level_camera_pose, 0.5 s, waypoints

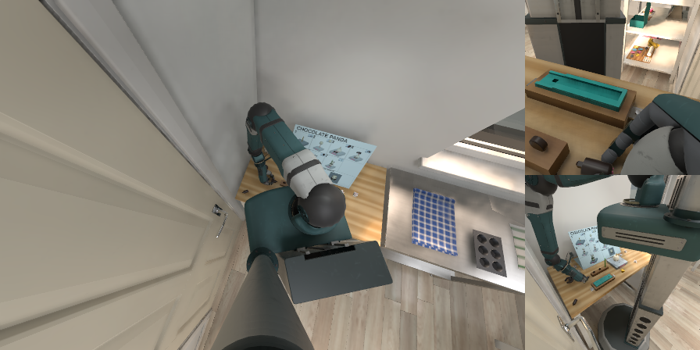R 60 1007 354, 59 81 -3, -29 17 -94, 6, tips 15 31 124, 16 60 125, 7 44 70. Base. Camera 1027, 0 93 36, 100 0 0
R515752338559581497471517406006t500500500i500500500m500500500 B500500500

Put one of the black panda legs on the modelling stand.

R524736338569570482442538428000t500504499i500496499m500500498
